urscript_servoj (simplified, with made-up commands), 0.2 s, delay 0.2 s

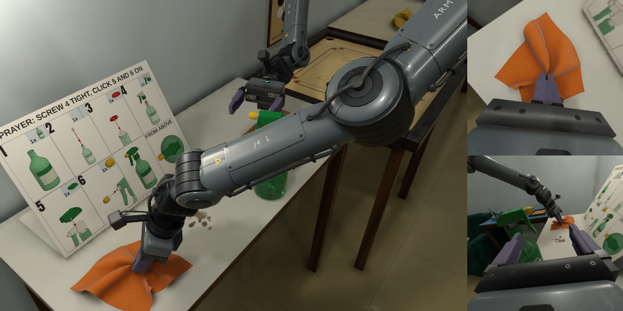R joints 40 39 -115 88 45 20 -127, 382 -25 184, 44 90 -4, 90 -44 -4, 92. L joints 43 24 -67 40 -27 -24 -98, 634 301 30, 44 3 -90, 7 -100 0, 3. Torso joints 599. Base. Camera 473 793 705, -4 -78 -63, -100 5 0
right: servoj([0.6904, 0.6882, -2.0082, 1.5414, 0.7879, 0.3564, -2.2093])
right: rq_move(6)
left: servoj([0.7573, 0.4248, -1.1726, 0.7046, -0.4658, -0.4142, -1.7191])
left: rq_move(248)
set_torso([0.599])
set_base([0.000, 0.000, 0.0000])

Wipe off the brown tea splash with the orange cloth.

left: servoj([0.7414, 0.4466, -1.1803, 0.7628, -0.4640, -0.4305, -1.7145])
left: rq_move(246)
set_base([0.000, 0.000, 0.0001])
